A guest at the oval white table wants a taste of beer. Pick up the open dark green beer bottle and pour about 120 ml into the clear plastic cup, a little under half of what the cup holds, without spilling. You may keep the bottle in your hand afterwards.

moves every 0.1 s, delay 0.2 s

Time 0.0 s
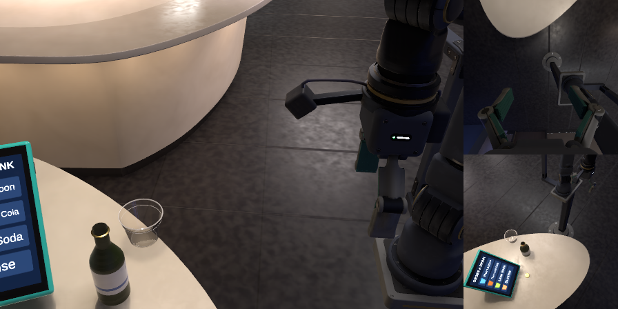C536 R538584344500600500509500600096e592548391

hold
R499501500
R496503498499500501500
R490507496498500502500
R484511495498500503500
R477516493497499504500
R471520492496499505500
R466524493495499507500
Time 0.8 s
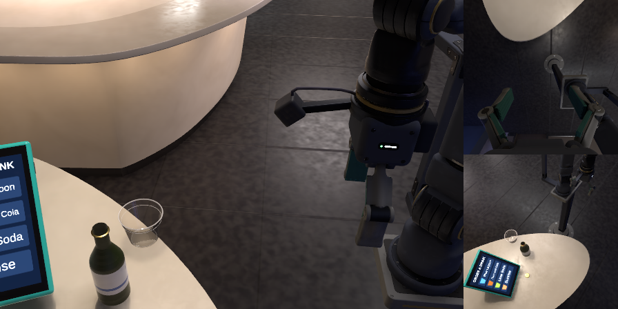C536 R532588342496600497509503600096e590548390

R461528494495499508500
R457531496495499510500
R454534499495499511500
R451536502495500513500
R450537507496500514500
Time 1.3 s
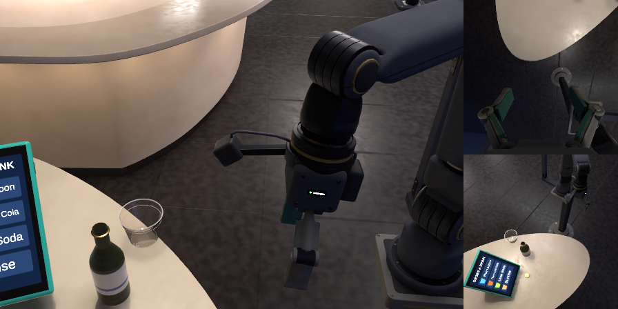C536 R514601339485598489506512599096e585548386

R451537512497499515500
R453537517497499516500
R456536522498500516500e481503500
R460535527500501517500
R465532530501501517500
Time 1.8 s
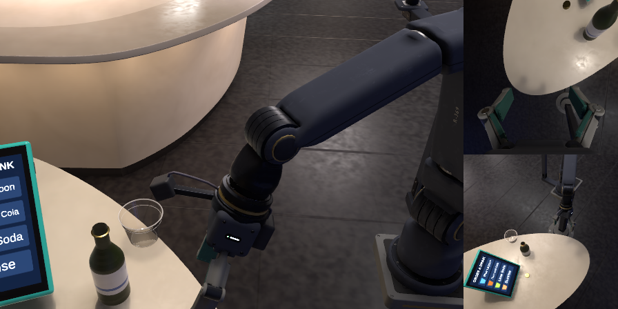C536 R487622344461590482500520598096e575550382

R470529532502500516500
R475527535503501516500
R481524535504502516500
R487520535505502515500
R491517534506502513500
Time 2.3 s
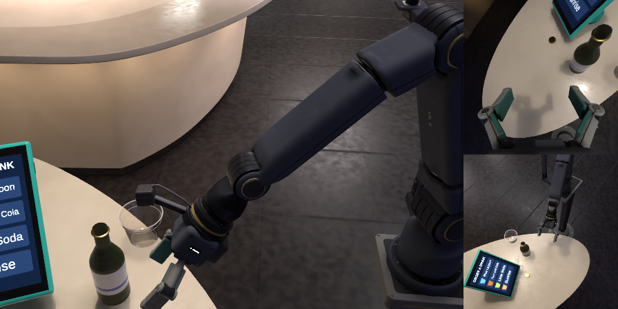C536 R468640360436575484496517598096e563552383

R494514531506502511500e485506505
R497511528505502510500
R500508525505502509500
R502507521504502508500
R502505517503502506500
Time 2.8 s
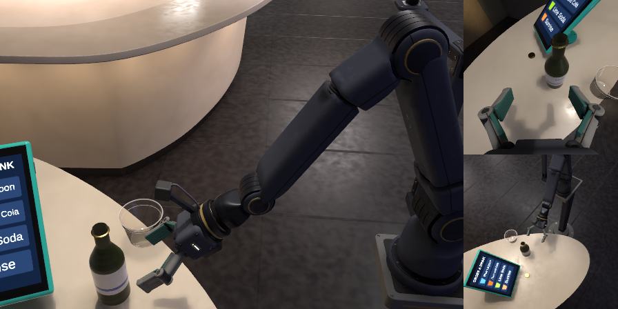C536 R463648378419559493496507600096e554556386

R502503512503501504500e494503505
R501502508502501503500e496502505
hold
hold
hold
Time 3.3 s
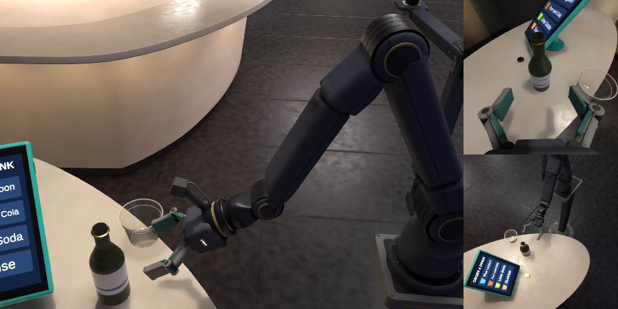C536 R464651386413550498498500600096e550558388

R494503501500500501500
R487507501500500503500
R480511501500500504500
R475514501500500504500
R473514501500500505500
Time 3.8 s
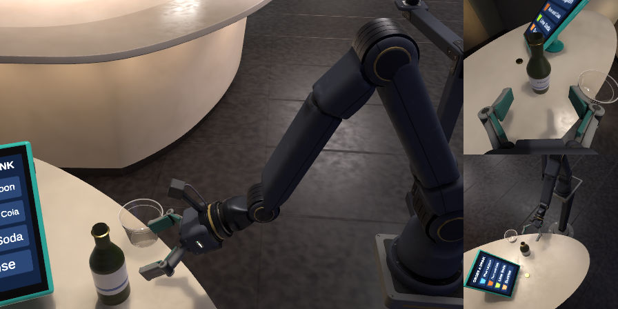C536 R460653386412547498498500600096e544561388

R473513500500500505500
R476511500500500504500
R480509500500500503460
R485506500500500502460
R491504500500500501460
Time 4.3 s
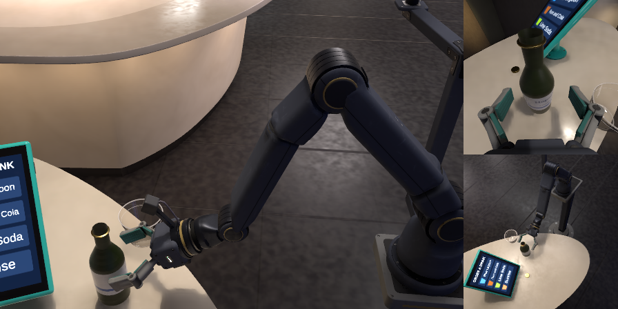C536 R446660386408540498498500600096e531572388

R496502500
R499500500500500500460
R500500500500500500460
R500500500500500500467
hold
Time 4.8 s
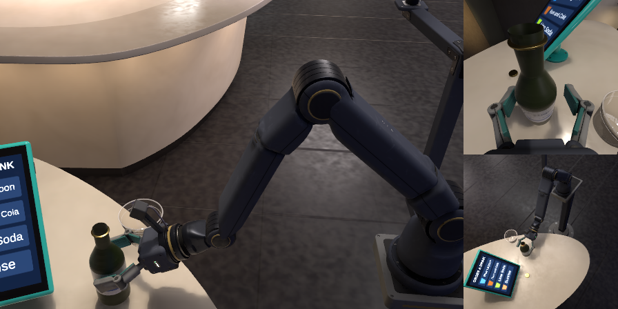C536 R442662386408539498498500600074e529573388

hold
hold
R500495501
R500489501499501499500
R500482502495503500500
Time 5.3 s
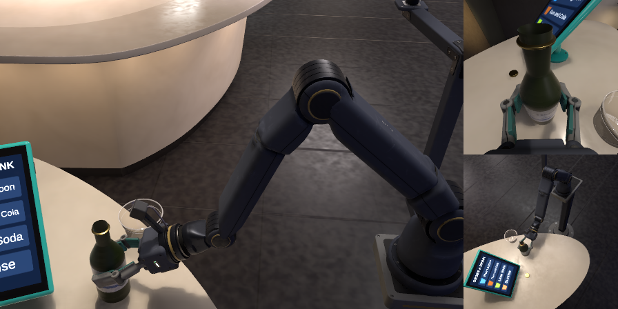C536 R442662386408539498498500600059e529573388

R501481504491506500500
R501483506488508500500
R501488506487509500500
R502492507486510500500
R502494507485510500500
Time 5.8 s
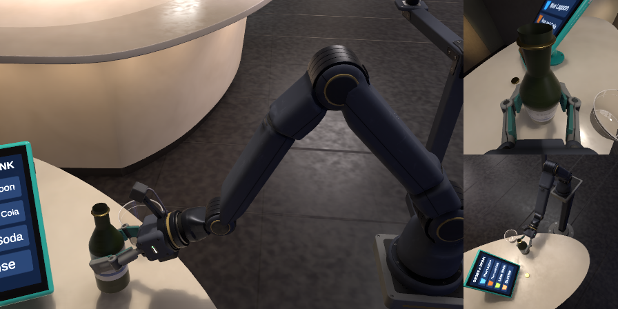C536 R442654388408540501507513599059e534568389

R502496508485509500500
R502497507486509500500
R502498508486510499500
R502499507486510499500
R502500508486510500500
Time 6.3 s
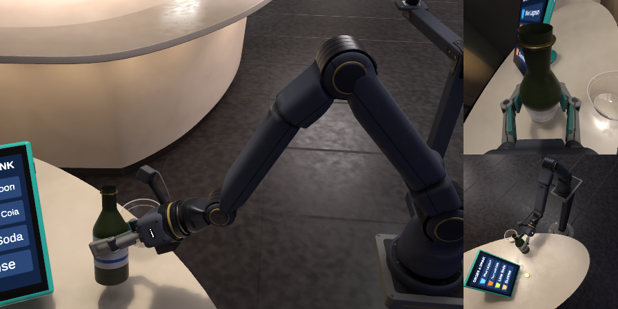C536 R443652392409542507525539589059e537566392

R502501508486509500500
R502502507486509499500
R502502507487508499500
R501501504490506500500
R501500503494505500500
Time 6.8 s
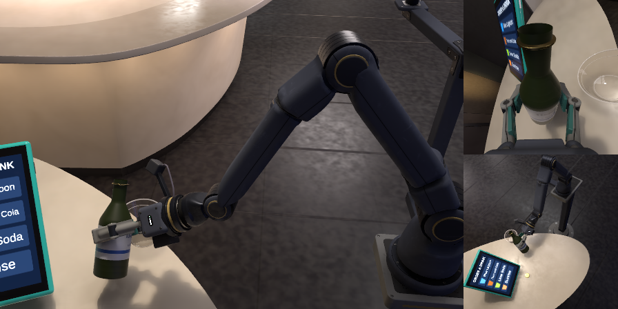C536 R444652397412546512541560569059e538566395

R501500501497502500500
R500499501499500500500
hold
hold
R499503496496500501500
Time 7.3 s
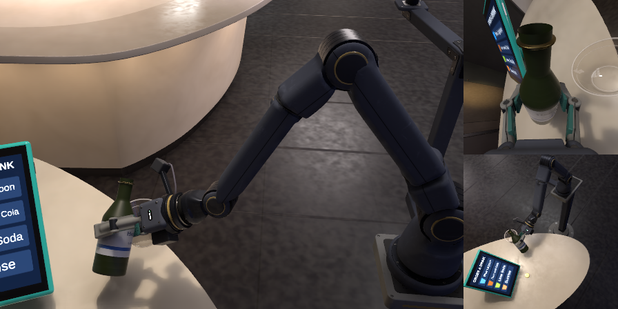C536 R445653398413548512545567559059e538566397

R498506493491500502500
R498509494486500504500
R499511495483500505500
R499510496482500504500
R499507496482500504500
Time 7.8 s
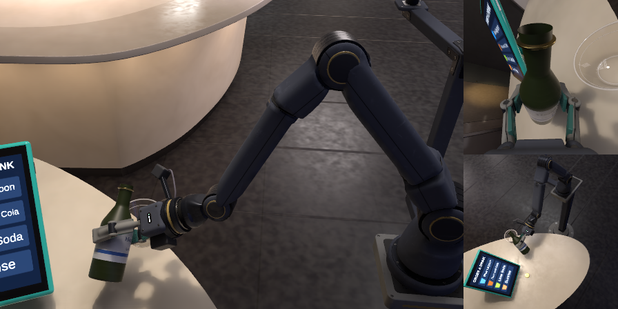C536 R444656396412546507543575549059e536568401

R499503496483500504500
R500500496485500504500
R500498497487500503500
R500497498488500503500
R500497499490499503500
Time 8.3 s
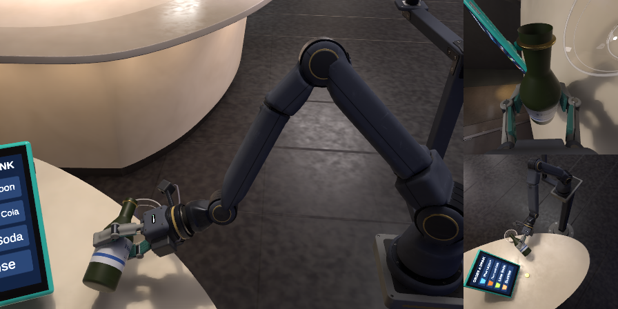C536 R443659394408539492536591520059e534576417

R500496500493499502500
R500496500494500501500
R500497500495500501500
R500497499496500502500
R500497500496501501500
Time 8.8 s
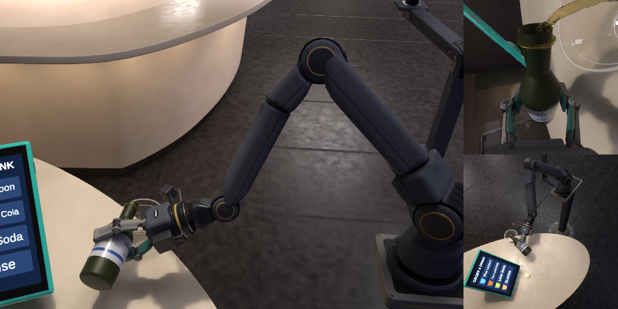C536 R443657393407534486533594505059e535578423

R501497500496500501500
R500497500497500501500
R500498500498500501500
R500498500498500500500
R501498500497500500500
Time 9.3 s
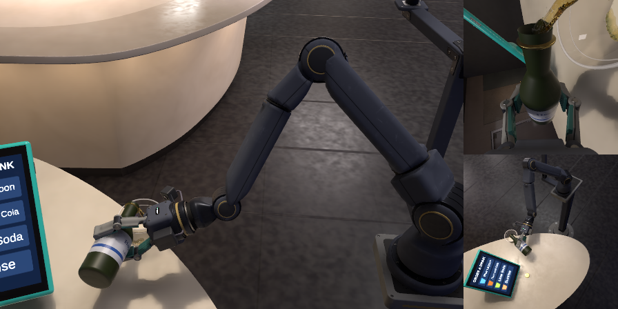C536 R443656393406531484531595499059e536579425

R500498500
R500498500498500501500
R500498500498500501500
R500498500498500501500
R500498500
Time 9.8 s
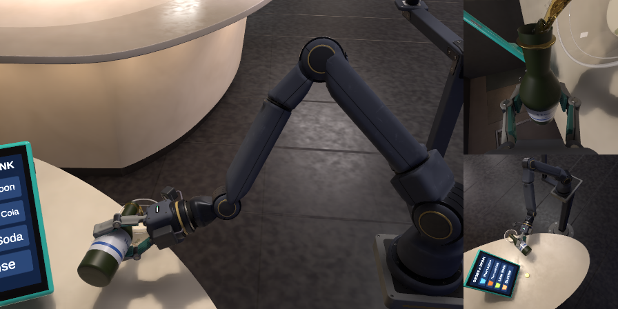C536 R443655393406529483531595495059e536580426

R500498501499500500500
R501498501498500500500
R500498500
hold
R500499500499500500500
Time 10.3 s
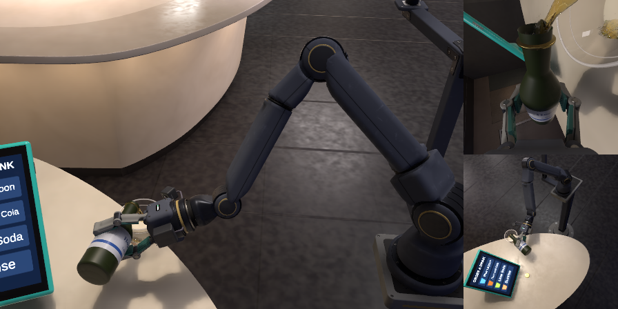C536 R443655393406528482530595492059e537580427

R501499500
hold
hold
hold
R500499500
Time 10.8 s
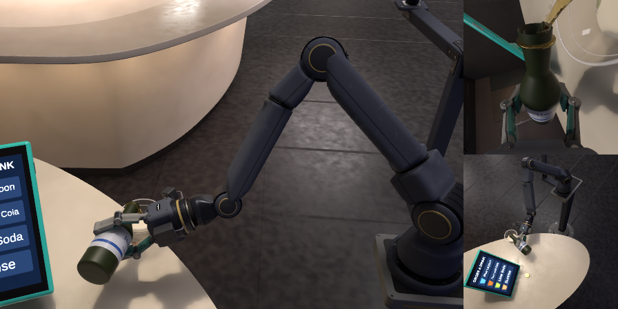C536 R443654393406528482530595491059e537580427

R500499500499500501500
hold
R500499500
hold
hold
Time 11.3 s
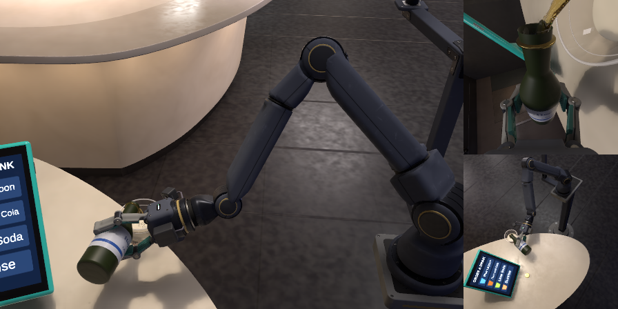C536 R443654393406527482529595491059e537580428

hold
hold
hold
R500500500501500500500
R500503500505500499500
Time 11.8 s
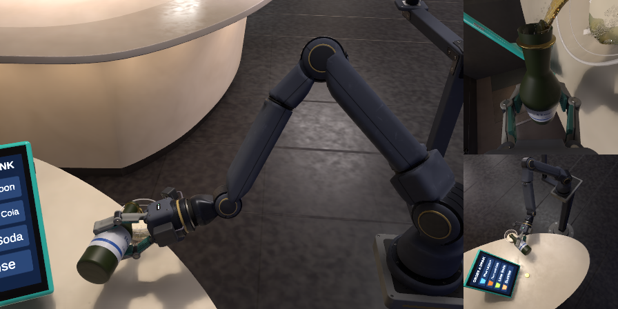C536 R443654393406527482529595491059e537580428

R500507500509500498500
R500509500513500496500
R500509500517500495500
R501506501518500495500
R501503503518500496500
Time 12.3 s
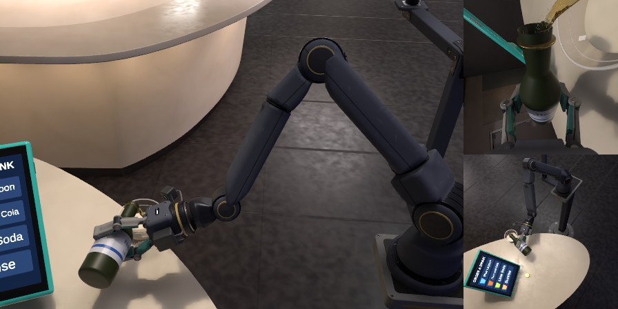C536 R443657393407533485533594503059e535578423

R501500504518500496500
R501496504518500496500
R502493504517500495500
R502491504517500496500
R501491503517500497500
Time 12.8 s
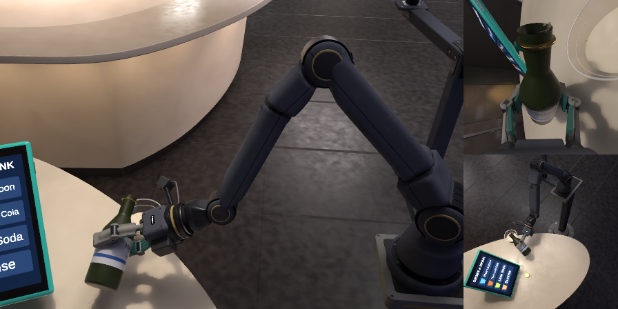C536 R444658395410543499540584536059e534572409

R500492502517499497500
R500493501516498497500
R500494500516499497500
R500495499517499497500
R499495497517498497500
